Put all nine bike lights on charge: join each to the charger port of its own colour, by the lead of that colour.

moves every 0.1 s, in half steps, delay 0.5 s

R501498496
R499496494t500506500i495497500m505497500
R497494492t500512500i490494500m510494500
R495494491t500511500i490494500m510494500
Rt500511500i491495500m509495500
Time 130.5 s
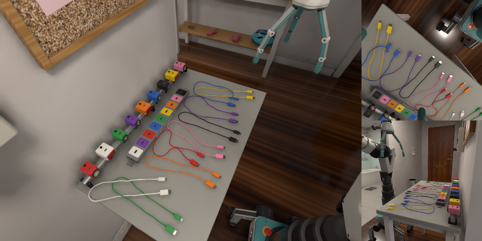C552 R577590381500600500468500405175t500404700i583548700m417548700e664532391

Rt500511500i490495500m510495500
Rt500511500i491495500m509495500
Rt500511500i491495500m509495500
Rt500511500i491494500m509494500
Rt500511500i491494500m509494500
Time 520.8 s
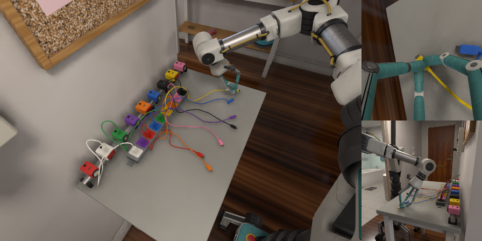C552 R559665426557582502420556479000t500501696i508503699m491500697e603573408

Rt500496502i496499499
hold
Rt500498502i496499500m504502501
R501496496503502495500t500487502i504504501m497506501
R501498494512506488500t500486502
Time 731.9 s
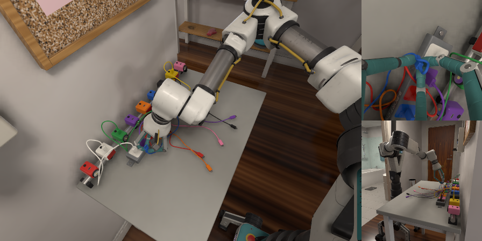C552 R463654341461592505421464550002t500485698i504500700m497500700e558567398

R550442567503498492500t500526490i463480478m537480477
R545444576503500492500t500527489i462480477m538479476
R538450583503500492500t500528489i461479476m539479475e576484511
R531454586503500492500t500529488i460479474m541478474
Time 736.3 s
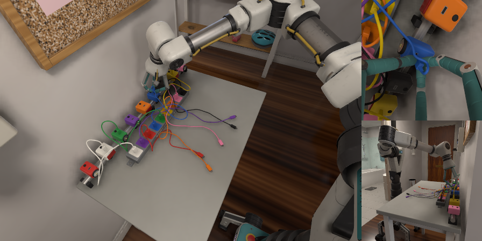C552 R464647409474593525417466543001t500485697i504500700m497500700e573563403

R500504498t500537483i450473464m550472463
Rt500539481i448472461m552471460
R499508496500500498500
R501510496497500496500i448471460
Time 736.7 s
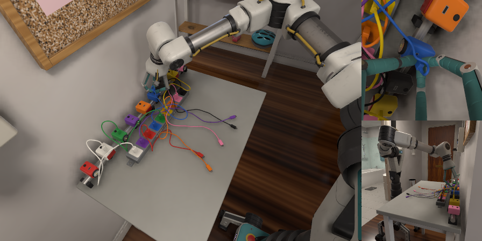C552 R464647409474593525417466543001t500486697i504501699m497500700e573563403

R501514496497500494500m552470459
R503518495497500494500
R503520495497500494500
R505522495497500494500
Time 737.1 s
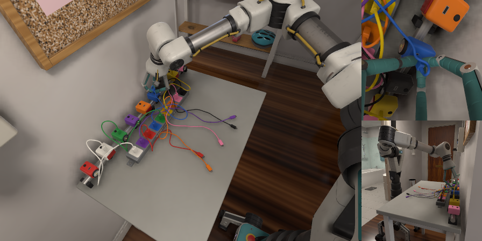C552 R464647409474593525417466543000t500487696i503501699m497501700e573563403

R505522495497500494500
R505524495497500494500
R505526495
R505526495497500494500t500534484
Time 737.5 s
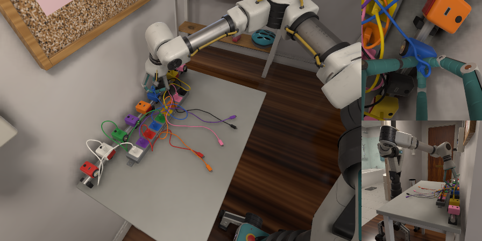C552 R464648409477594524416468544000t500489695i503502699m497502700e571563403

R505522495
hold
hold
R505520495
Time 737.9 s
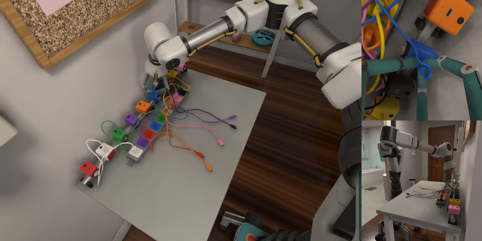C552 R464649409478595522415470544000t500490695i503503700m497503700e570564403

R505516495i450469462m552469460
R500506498t500525491i462476474m540476473
R496494501t500508500i489492492m512492491
R496490501t500495504i509504499m491504498
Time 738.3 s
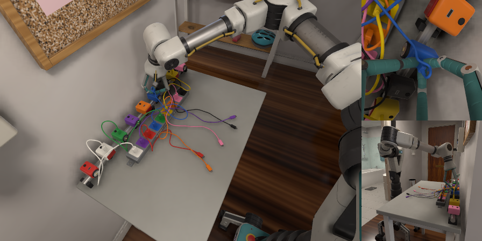C552 R464649409479595522415471544000t500490695i502503699m497503700e569564402

Rt500494504i511505501m489506500
R498488498t500495503i510504501m490505501
R500488498t500497502
R502482498t500498501
R504472497
R505462495t500501499
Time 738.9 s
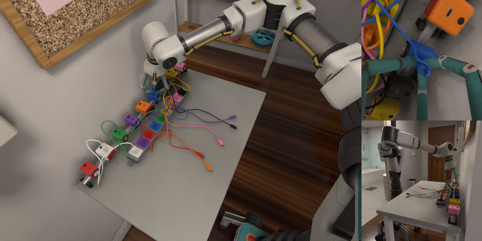C552 R464649409480596521415473544005t500487697i505504698m495504698e569564402

R507452491t500499499i502501500m498501500e510478499
R514442482
R522432469
R534430442498502498500
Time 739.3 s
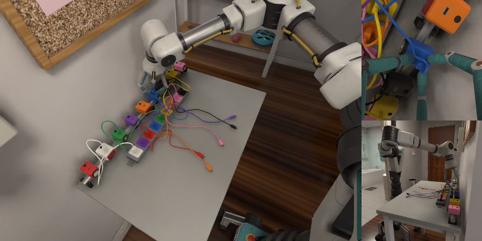C552 R464647409481596521415473544022t500481701i515508699m485509699e569563402

R543434419495504495500
R547446404490508485500e501468492
R548458400485512478500e484466486
R546472400480514473500e471466482
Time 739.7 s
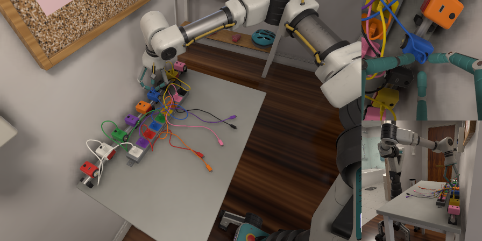C552 R465640408480596521415472544025t500481700i516509699m484510699e570559402

R544480403478516471500
R545486405477516469500
R545490405476516471500
R547496404476516471500
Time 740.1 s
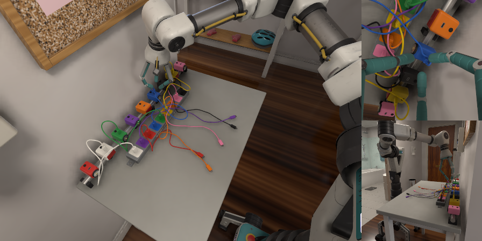C552 R471629397483597520415476547026t500480700i516509699m483510699e574554402

R547502404474516472500
R547506404474516472500e479504493
R545512405474516473500e481506495
R547516406472516474500e488508498
